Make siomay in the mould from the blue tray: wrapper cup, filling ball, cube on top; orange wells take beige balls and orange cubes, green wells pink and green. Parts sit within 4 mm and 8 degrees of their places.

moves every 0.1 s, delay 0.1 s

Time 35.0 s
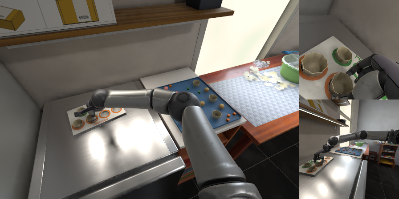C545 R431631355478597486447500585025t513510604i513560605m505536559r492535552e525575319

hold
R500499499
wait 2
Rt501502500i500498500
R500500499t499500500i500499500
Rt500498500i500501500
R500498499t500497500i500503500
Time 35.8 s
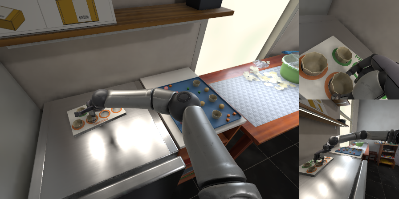C545 R432631355478597486447500585026t513510604i513561605m505536559r492535552e525575319

R503488500t500496500i500504500
R508477501t500493500i500511500m500500501r500500501
R525473506501502500500t500486500i500518500m500500502r500499502
R542475512500503500500i500517500m500500503r500499503e541488501
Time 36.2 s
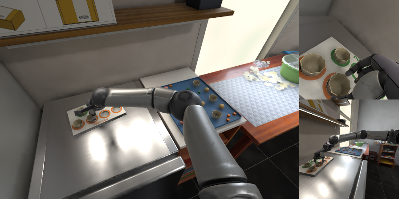C545 R433627356478597486447500585036t512504605i513569606m505536559r492535552e528572320

R558483516500504500500t500494500e551492500
R566490519500505500500m500500502r500500502e556497497
R569494520500506500500e557497493
R570497520500506500500e555500490
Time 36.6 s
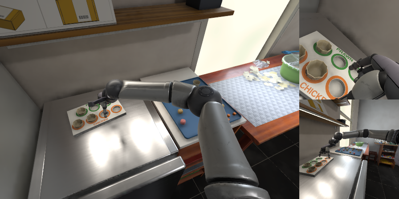C545 R451622361477597487451500587052t512495605i513583606m505536562r492534555e545570319

R570498519500505500500e553502487
R570498519500505500500
R571498519500505499500
R571498520500506499500
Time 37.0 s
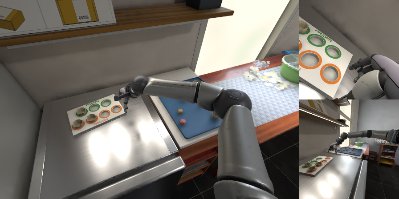C545 R473621368476597489457500590052t512495605i513583606m505536562r492534555e561570314

R570498520500506499500
R570498520500506500500e537506479
R570498520500506500500
R571499520500506500500
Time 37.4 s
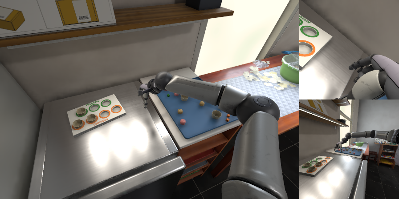C545 R496621375476597490463500593052t512495605i513583606m505536562r492534555e574571308

R571499520500505500500
R570498520500505500500
R570498520500505500500
R570499520500506499500
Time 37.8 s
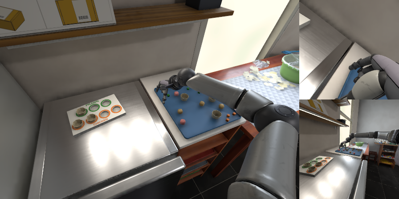C545 R519621382475596492468500595052t512495605i513583606m505536562r492534555e581572302

R570500520500506499500
R568501520500506499500
R558503517
R546506513
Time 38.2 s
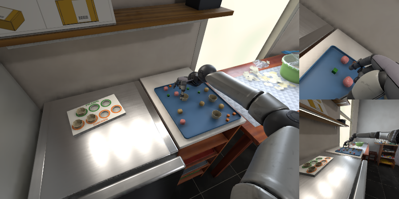C545 R541621389475597493474500597052t512495605i513583606m505536562r492534555e584573299

R528505507e501506501
R514503503
hold
R501499500
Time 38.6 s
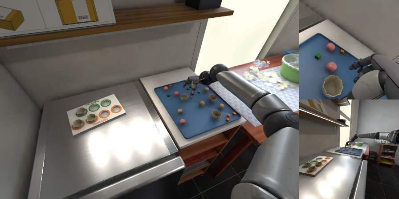C545 R550622391475597493475500597052t512495605i513583606m505536562r492534555e584574299

hold
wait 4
R498499499
hold
hold
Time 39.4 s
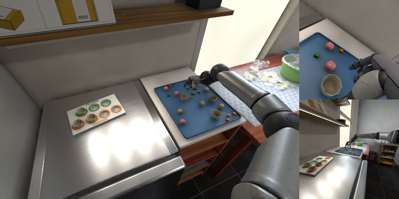C545 R550622391475597493475500597052t512495605i513583606m505536562r492534555e584574299

hold
R495511498t500504500i500497500
R492522497t500511500i500489500
R491526497t500511500i500489500
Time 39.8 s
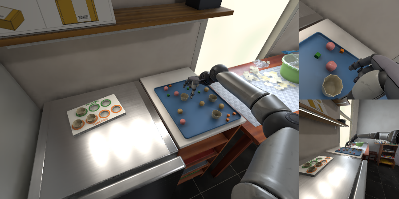C545 R549625391475597493475500597045t512500605i513578606m505536562r492534555e583574300

R492521498t500510500i500490500
R495514498t500510500i500490500
R497506498t500509500i500490500
Rt500508500i500496500
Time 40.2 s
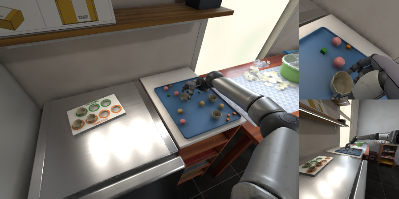C545 R548631391475597493475500597026t512512605i513565606m505536562r492534555e583576300

Rt500498499i500498499
Rt500499499i500496499m500500499r500500499
Rt500501499i500493499m500500498r500500498
Rt500504500i500495500m500500497
